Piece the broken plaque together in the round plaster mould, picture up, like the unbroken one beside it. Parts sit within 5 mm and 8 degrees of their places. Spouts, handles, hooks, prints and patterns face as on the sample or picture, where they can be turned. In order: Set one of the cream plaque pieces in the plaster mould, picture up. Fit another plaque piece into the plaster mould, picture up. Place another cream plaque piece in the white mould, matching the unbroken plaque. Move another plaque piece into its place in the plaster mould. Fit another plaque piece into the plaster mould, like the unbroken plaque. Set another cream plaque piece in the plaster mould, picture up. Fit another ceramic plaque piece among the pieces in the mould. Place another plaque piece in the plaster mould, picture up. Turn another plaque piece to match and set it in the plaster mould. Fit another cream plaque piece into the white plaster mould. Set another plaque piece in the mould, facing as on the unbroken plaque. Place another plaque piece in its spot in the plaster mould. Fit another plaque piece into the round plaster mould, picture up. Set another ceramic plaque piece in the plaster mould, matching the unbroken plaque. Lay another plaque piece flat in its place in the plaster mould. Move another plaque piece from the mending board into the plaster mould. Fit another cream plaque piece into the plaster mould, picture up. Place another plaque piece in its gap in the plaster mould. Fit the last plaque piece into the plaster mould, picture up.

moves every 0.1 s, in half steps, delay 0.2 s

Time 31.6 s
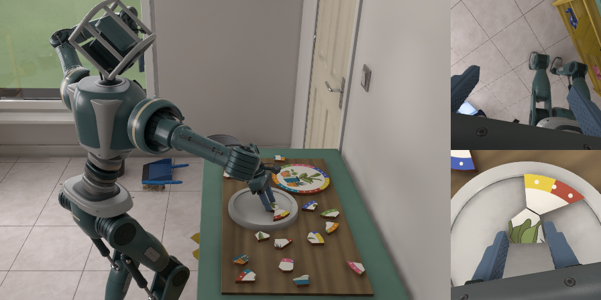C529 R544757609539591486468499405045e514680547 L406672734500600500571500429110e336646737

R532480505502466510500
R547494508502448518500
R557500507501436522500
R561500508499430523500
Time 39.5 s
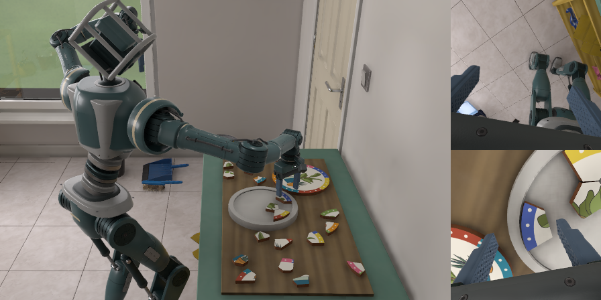C529 R563752623500600500419500442079e522682562 L406672734500600500571500429110e336646737

R599504448500534498500
R585506458498528499500
R561510470500520498500
R535512484500512498500
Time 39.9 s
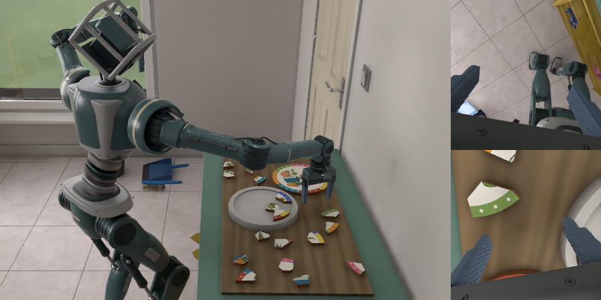C529 R587753611499600500405499468089e525684571 L406672734500600500571500429110e336646737

R517510492
R506504499
hold
hold
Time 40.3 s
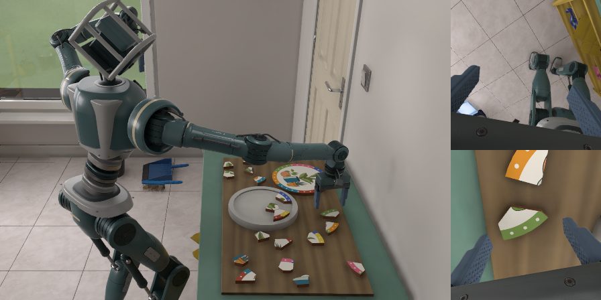C529 R596755607499600500402499478089e527686582 L406672734500600500571500429110e336646737

R500514502500502500495
R501530504500502500492
R501536506
R502532501500498500497
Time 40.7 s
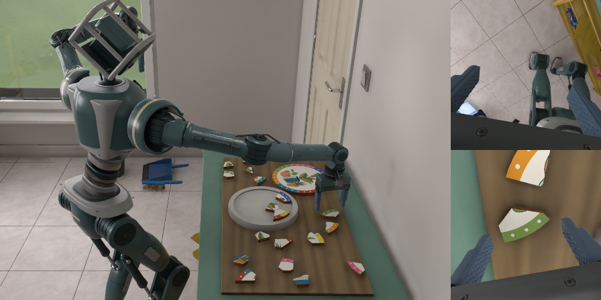C529 R596757607500600500402500479081e527687583 L406672734500600500571500429110e336646737

R500522500
R500512500
R500506502
hold
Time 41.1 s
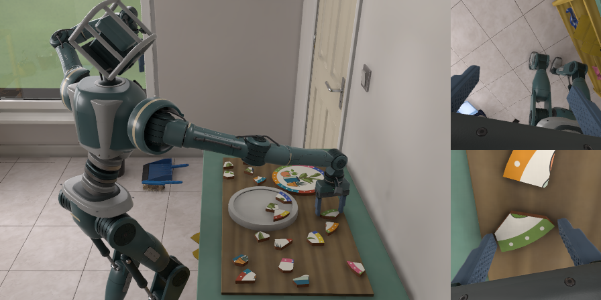C529 R596763607499600500402499478078e526690588 L406672734500600500571500429110e336646737

hold
R500500498500500500487
hold
R500500500
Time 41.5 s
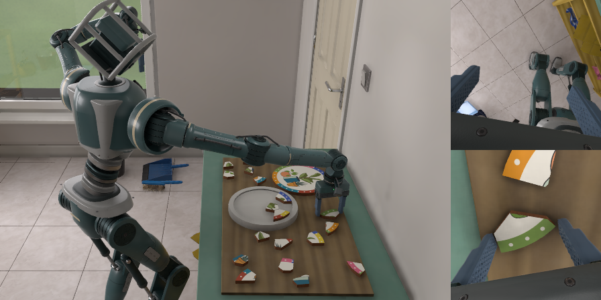C529 R596764607500600500402500478078e526691588 L406672734500600500571500429110e336646737

hold
hold
R500500500500500500492
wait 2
R500488500
R500474500
